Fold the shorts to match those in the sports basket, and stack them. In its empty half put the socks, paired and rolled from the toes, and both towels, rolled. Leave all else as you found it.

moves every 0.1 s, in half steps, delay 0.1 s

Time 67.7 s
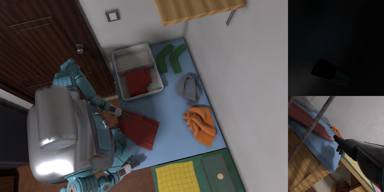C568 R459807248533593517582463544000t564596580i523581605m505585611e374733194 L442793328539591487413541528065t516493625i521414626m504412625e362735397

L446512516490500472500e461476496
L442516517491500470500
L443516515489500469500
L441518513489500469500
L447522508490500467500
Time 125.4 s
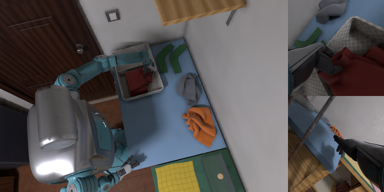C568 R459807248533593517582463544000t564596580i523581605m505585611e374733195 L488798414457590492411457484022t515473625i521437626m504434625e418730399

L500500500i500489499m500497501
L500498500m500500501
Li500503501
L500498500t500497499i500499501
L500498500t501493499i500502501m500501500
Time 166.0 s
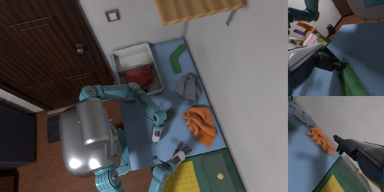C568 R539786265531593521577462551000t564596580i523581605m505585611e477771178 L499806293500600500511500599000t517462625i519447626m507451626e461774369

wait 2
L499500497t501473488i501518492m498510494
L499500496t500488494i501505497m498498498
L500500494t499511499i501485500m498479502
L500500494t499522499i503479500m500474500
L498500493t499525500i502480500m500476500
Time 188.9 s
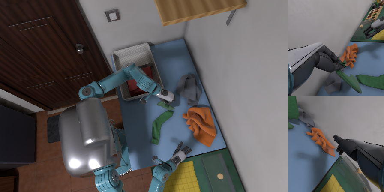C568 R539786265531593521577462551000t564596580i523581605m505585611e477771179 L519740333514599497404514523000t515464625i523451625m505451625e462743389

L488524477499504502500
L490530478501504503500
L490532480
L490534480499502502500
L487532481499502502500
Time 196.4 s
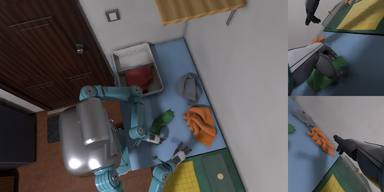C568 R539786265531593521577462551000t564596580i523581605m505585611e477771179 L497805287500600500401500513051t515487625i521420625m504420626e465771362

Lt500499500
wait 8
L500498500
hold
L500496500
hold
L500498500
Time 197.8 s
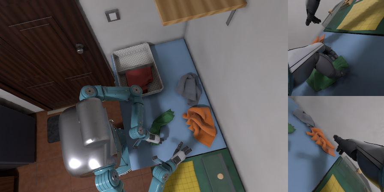C568 R539786265531593521577462551000t564596580i523581605m505585611e477771179 L497805287500600500401500513050t515486624i521421625m504420626e465771362

L500498500
hold
L500498500
hold
hold
L501482504
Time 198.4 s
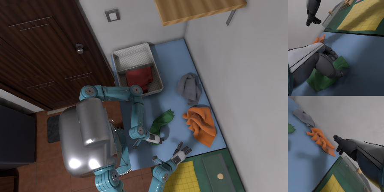C568 R539786265531593521577462551000t564596580i523581605m505585611e477771179 L497804287500600500401500513050t515486624i521421625m504420626e465771362

L503464509500498500500
L507454519500496500500e511474510
L510454528500492500500e511470518
L518460542500486500500e511458531
L525470552501482498500e510446541
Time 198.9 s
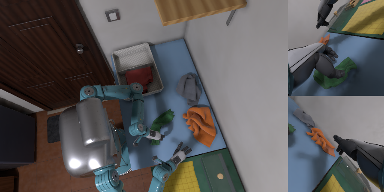C568 R539786265531593521577462551000t564596580i523581605m505585611e477771179 L499794293500600500400500507050t515486624i521421625m504420626e467764366

L534476563501478498500e505446550
L541480570501478498500e495464549
L544484573501478498500e487482546
L546488573501478498500e486486544
L546494572501478498500e486492537
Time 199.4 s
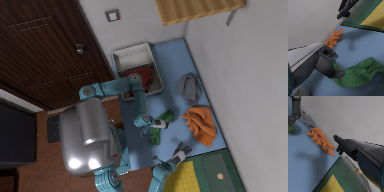C568 R539786265531593521577462551000t564596580i523581605m505585611e477771178 L508789310502600500401502490050t515486624i521421625m504420626e467756376

L546498567501476498500e486496529
L542502564500474500500e489498522
L543506562499472502500e493498517
L545512563499470504500
L544514558499470502500
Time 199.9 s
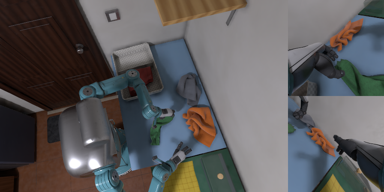C568 R539786266531593521577462551000t564596580i523581605m505585611e477771178 L521790329501600500407501464050t515486624i521421625m504420626e463755384

L535514547499476502500
L526512536500484500500
L515506519500492500500
hold
hold
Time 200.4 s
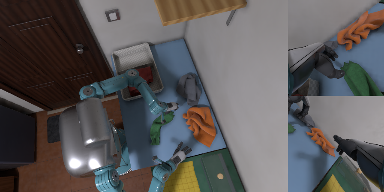C568 R539786265531593521577462551000t564596580i523581605m505585611e477771179 L527792337500600500412500452050t515486624i521421625m504420626e463755384

hold
L497510495500498500500
L496520492500496500500
L495532490500492500500
L495538490501490498500
L495544490502492501500
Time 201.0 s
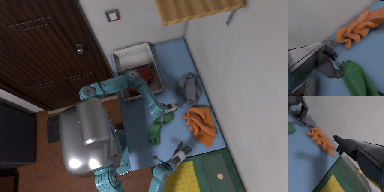C568 R539786265531593521577462551000t564596580i523581605m505585611e477771179 L526796335500600500414500449050t515486624i521421625m504420626e463757383

L497544495502496501500e496516492
L500536500500498500500e496510499
L500526500
L500516500
hold
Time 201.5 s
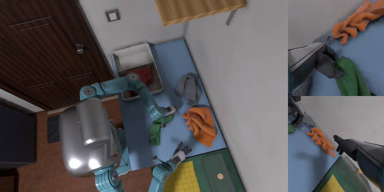C568 R539786266531593521577463551000t564596580i523581605m505585611e477771179 L526806334500600500416500446050t515486624i521421625m504420626e462762381

hold
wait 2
L500502500
L500504500
L500504500
L500504500
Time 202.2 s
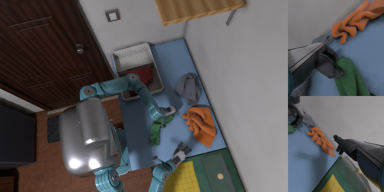C568 R539786265531593521577462551000t564596580i523581605m505585611e477771178 L526807334500600500416500446050t515486624i521421625m504420626e462762381

hold
L500504500
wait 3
L498502499t500495500i500505500m500505500
L496504499
L494504498m500505500
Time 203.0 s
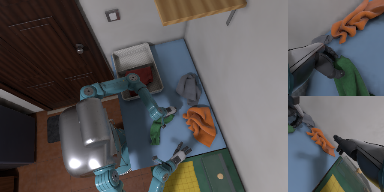C568 R539786265531593521577462551000t564596580i523581605m505585611e477771179 L526807334500600500416500446047t515484624i521423625m504422626e462763381

L494504498t500496500i500504500m500506500
L495504496t500496500i500504500m500505500
L495504496t500496500i500504500m500506500
L495504496t500496500i500504500m500506500
L494504498t500496500i500504500m500506500
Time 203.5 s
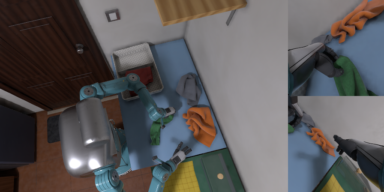C568 R539786265531593521577462551000t564596580i523581605m505585611e477771179 L524807333500600500416500446035t515479624i521429625m504430626e462763381

L494504498t500496500i500504500m500506499
L494506498t500496500i500504500m500506499
L494506498t500496500i500504500m500505500
L494504498t500496500i500504500m500504500
L494506498t500496500i500504500m500504500
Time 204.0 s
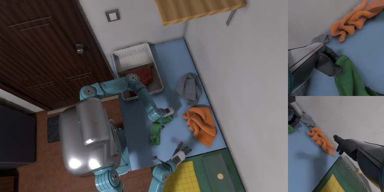C568 R539786265531593521577462551000t564596580i523581605m505585611e477771179 L523807332500600500416500446021t515473624i521435625m504439625e462763381

L495506496t500496500i500504500m500505500
L495504496t500496500i500504500m500505500
L494504498t500496500i500505500m500505500
L494506498t500496500i500505500m500505500
Lt500496500i500505500m500505500
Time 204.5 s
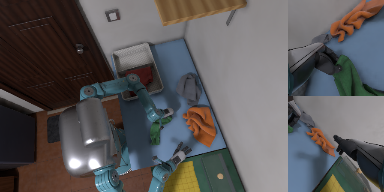C568 R539786265531593521577462551000t564596580i523581605m505585611e477771179 L522807332500600500416500446010t515468624i521440625m504445625e462764380

L498504499t500496500i500505500m500506500
Lt500496500i500506500m500506499
Lt500495500i500506500
Lt500499500i500507499m501503499
Lt500496499i500504499m501503499
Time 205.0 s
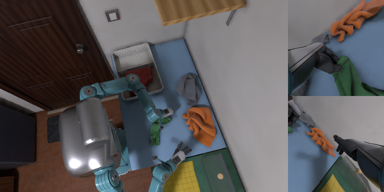C568 R539786265531593521577462551000t564596580i523581605m505585611e477771179 L522807332500600500416500446003t515466625i521446626m503450626e462764380

Lt501486496i499510496m501507497
Lt503476492i498515494m501510495
Lt503470488i498518492m501512494
Lt504469488i498517492
hold
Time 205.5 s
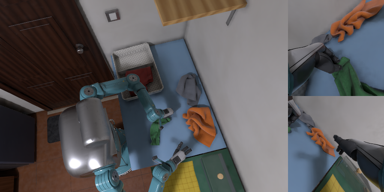C568 R539786265531593521577462551000t564596580i523581605m505585611e477771179 L522807332500600500416500446001t515466625i521451625m506450627e462764380

L500498500501500498500
L498496499503500497500
L496490499504500493500
L493480496506500489500t503470487
L491476495509500486500
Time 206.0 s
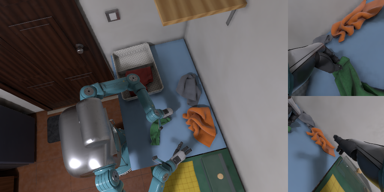C568 R539786265531593521577462551000t564596580i523581605m505585611e477771178 L521806331503600502416503446001t515466625i521450625m508450627e462764380

L489478494509500484500
L490482493509502484500
L488486492512500483500
L485490489512500481500
L483492488512500481500
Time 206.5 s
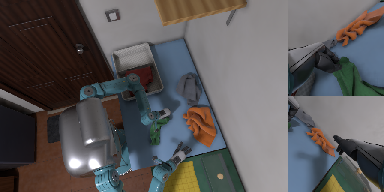C568 R539786266531593521577462551000t564596580i523581605m505585611e477771178 L519800330519598512418522448001t515466625i521450626m508450627e463763379

L483494488512500481500
L483498488512500481500
L483502488512500481500e514488483
L481506486512500481500e533444477
L483508486512500481500e549398459
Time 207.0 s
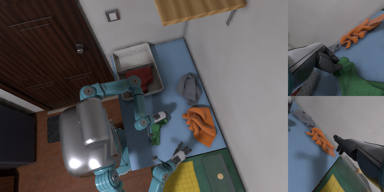C568 R539786266531593521577463551000t564596580i523581605m505585611e477771179 L515799327536591522423542451001t516465625i521450626m508450627e466759375

L484512491512500481500e547388437
L487512494512498483500e536408427
L489512496508498488500e523440434
L492508498507498492500e513466452
L496504499e506486475
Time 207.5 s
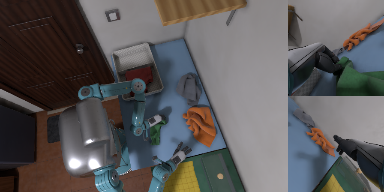C568 R539786265531593521577462551000t564596580i523581605m505585611e477771179 L512802325548582530431557456000t516465625i521450626m508450627e474740362

hold
hold
hold
Lt503472488i498517492
Lt501485494i500502499m496503497
L500498500t500508499i501482502m497485499
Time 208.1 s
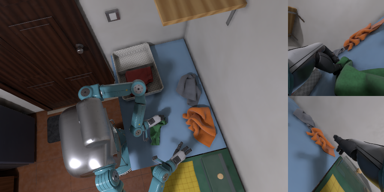C568 R539786265531593521577462551000t564596580i523581605m505585611e477771178 L512802325549581532432559457000t516465625i522450626m508450627e475738358

Lt499522500i500472501m498470500
L500496500t499527500i499474499m498473499
Lt499519500i499482498m499485498
L500498500m499493498
L500498500t500501500
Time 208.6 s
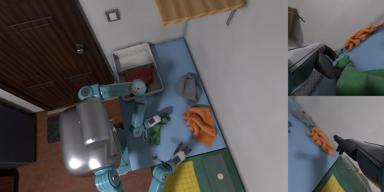C568 R539786265531593521577462551000t564596580i523581605m505585611e477771178 L512801325549581532432559457052t515488624i521420626m504421625e475738359

Li500499500
L500498500
L500496500
hold
L500498500
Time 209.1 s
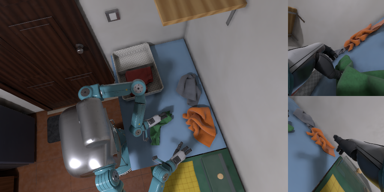C568 R539786265531593521577462551000t564596580i523581605m505585611e477771178 L512801325549581532432559457055t515488624i521418625m504418625e475738359

L500498500
hold
L500498500
L500498500
hold
hold
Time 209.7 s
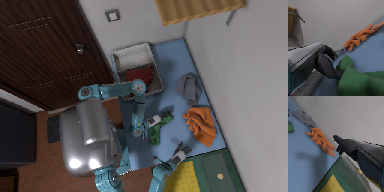C568 R539786265531593521577462551000t564596580i523581605m505585611e477771178 L512800325549581532432559457055t515488624i521418625m504418625e475737359

L502498501496500505500
L502498501492500512500
L503496503488500519500
L503494503484500524500
L505494504483500528500
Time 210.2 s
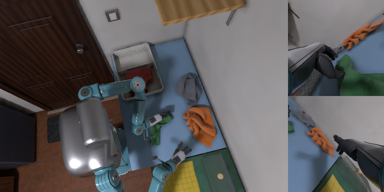C568 R539786265531593521577462551000t564596580i523581605m505585611e477771178 L512800325541587526427549453055t515488624i521418625m504418625e474736363

L505494504482500530500
L507494504483500528500
L507496504481500527500
L507498504481500527500
L507498504483500528500
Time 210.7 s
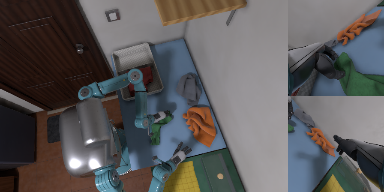C568 R539786265531593521577462551000t564596580i523581605m505585611e477771178 L512799326514599509417517446055t515488624i521418625m504418625e470732376

L507498504483502528500
L508498507483500528500
L508498507483500528500
L511498506483500528500
L510498507483500528500
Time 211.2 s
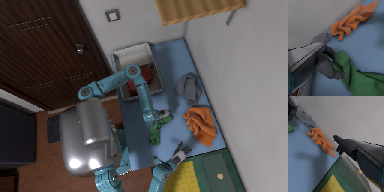C568 R539786265531593521577462551000t564596580i523581605m505585611e477771178 L513798326491599495416490446055t515488624i521418625m504418625e468733381

L510500507481500527500
L509500505484500522500
L507500504489500515500
L504500501
L502502501499500504500
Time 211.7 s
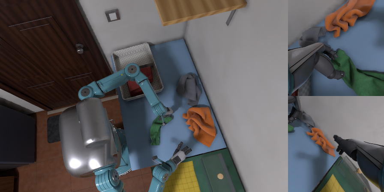C568 R539786265531593521577462551000t564596580i523581605m505585611e477771178 L515798327472594481421467449055t515488624i521418625m504418625e467735384

hold
L500500500500500500500
hold
hold
R500502500e496496501 L500502500e499494497
